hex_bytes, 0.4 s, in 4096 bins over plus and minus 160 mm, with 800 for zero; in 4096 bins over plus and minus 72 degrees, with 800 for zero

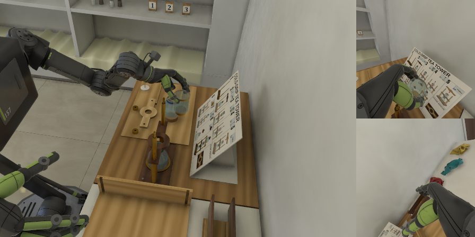R -154 393 246, 73 29 62, 54 33 -78, 96, tips 15 -12 123, 21 106 124, 4 106 125, -13 107 122, -28 104 102. L 52 608 783, 63 70 -34, -47 0 -88, 52, tips 15 -14 124, 24 -80 125, 7 -81 125, -10 -42 56, -22 -42 51. Base. Camera 1699, 5 68 73, 100 -7 0

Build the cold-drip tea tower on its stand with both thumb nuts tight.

7FE8037FC800800800000800800800800800800800800800800800800800800800704C1284277A7F68819C8800800800800800800800800800800800800800800800800800800
